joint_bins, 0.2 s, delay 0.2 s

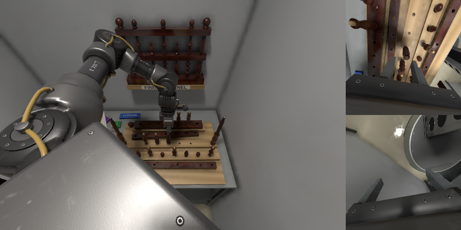R joints -33 28 -38 78 2 -35 45, 9 -299 622, 1 2 -100, 1 100 2, 110. L joints 89 48 -121 110 -60 -11 98, 442 346 977, 0 0 -100, -78 -63 0, 40. Torso joints 916. Base. Head 39 50. Camera 109 48 1608, 50 41 -76, 63 -78 0

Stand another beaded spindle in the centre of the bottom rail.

128 128 128 128 128 128 128 255 110 121 127 109 143 124 117 92 128 128 128 128 128 128
